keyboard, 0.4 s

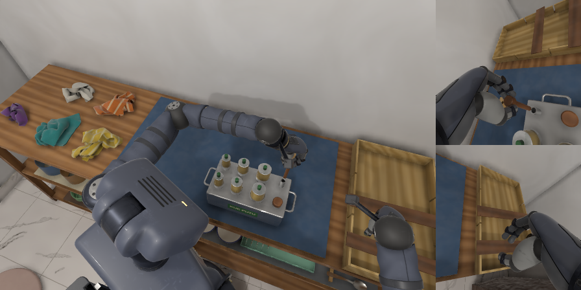R 439 760 256, 0 100 0, 77 0 64, 25, tips 14 27 124, 24 67 125, 7 66 125, -10 41 66, -22 39 59. L 240 758 477, 1 100 1, -96 1 -29, 14, tips 15 -32 124, 24 -59 125, 6 -62 125, -10 -43 56, -22 -42 51. Base. Camera 1029, -1 81 59, 100 1 0

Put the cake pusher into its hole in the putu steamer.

L> a1 f6 s3 x14
